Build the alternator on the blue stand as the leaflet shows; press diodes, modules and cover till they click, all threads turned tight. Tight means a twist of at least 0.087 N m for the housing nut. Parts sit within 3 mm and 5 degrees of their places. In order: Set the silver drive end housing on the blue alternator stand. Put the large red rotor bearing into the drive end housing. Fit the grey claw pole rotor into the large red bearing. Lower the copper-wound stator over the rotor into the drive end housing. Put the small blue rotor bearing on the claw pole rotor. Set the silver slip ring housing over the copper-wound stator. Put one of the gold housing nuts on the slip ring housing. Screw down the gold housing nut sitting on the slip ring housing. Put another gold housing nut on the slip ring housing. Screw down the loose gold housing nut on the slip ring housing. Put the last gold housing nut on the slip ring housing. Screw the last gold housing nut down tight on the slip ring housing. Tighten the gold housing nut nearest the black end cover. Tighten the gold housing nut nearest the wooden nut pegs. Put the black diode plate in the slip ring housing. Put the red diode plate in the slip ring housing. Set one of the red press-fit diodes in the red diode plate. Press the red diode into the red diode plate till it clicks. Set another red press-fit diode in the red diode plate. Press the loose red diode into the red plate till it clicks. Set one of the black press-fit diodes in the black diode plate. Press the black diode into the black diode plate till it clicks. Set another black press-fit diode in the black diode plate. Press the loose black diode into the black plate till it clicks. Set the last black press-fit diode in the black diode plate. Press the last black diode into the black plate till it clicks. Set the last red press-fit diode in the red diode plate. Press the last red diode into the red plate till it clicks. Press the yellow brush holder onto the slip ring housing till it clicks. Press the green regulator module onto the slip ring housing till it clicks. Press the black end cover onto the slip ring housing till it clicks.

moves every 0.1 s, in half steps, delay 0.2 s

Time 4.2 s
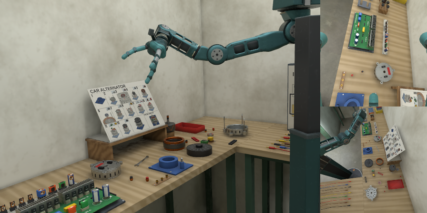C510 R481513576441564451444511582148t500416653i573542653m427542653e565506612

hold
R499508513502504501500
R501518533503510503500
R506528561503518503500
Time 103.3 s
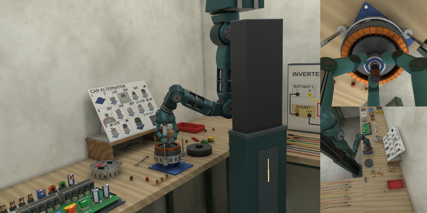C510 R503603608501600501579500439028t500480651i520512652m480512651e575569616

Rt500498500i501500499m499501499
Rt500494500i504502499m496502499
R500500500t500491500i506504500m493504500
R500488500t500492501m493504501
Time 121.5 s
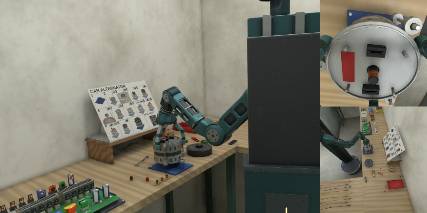C510 R503604607500600500544500410134t500425653i565537652m435538652e555583558

Rt500490500i510505500m493504500
R502494499t500493500i507504500
R502482499
R500466500
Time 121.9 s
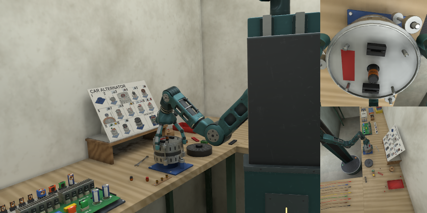C510 R503604607500600500544500410148t500416653i573542653m428542653e555582558

R500448500t500501500
R500442500
R500446500
R502460499
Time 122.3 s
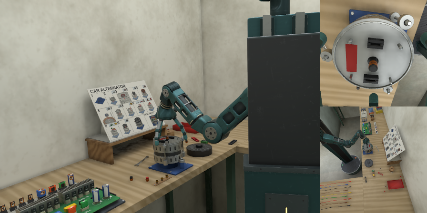C510 R503595607500600500544500410148t500415653i574543652m428542653e551578561

hold
R501496502
hold
R500500500
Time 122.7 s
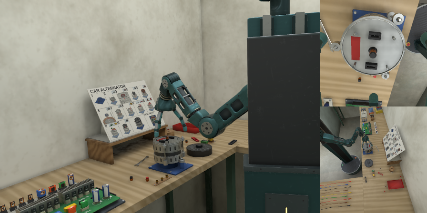C510 R504588607500600500544500410148t500416653i574543652m428542653e550576562

hold
hold
R500502500
hold
hold
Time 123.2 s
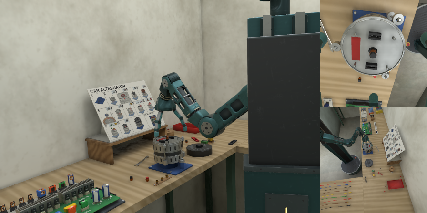C510 R504588607500600500544500410148t500416653i574543652m428542653e550576562

hold
R500498500
R500490500e501488502
R500476500e501474502
R500462500e501462502
R500454500e499456502
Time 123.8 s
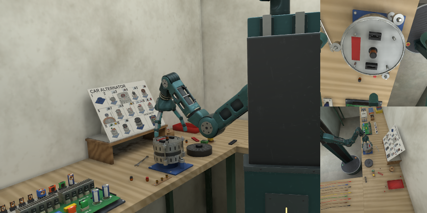C510 R503587607500600500544500410148t500416653i574543652m428542653e550573562

R500448500e497452503
R500450500e499454502
R500456500e501456502
R502460499e502460499
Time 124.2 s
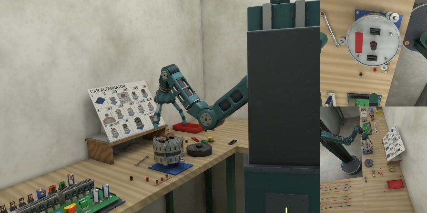C510 R503576607500600500544500410148t500416653i574543652m428542653e549563563

R502460499e502460499
R500456500e501458502
R500460500e500460500
R500460500e500460500
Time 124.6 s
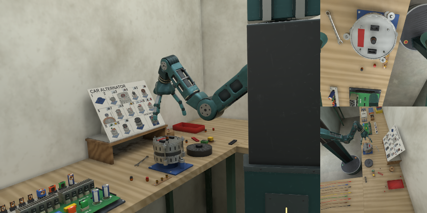C510 R503567607500600500544500410148t500416653i574543652m428542653e549554563

R500460500e500460500
R500462500e502460499
R502460499e502460499
R502462499e502462499
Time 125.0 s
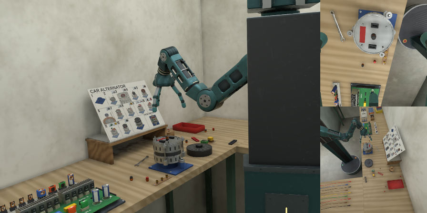C510 R503558607500600500544500410148t500416653i574543652m428542653e549545562

R500472500e503466497
R500486500e503480497
hold
hold
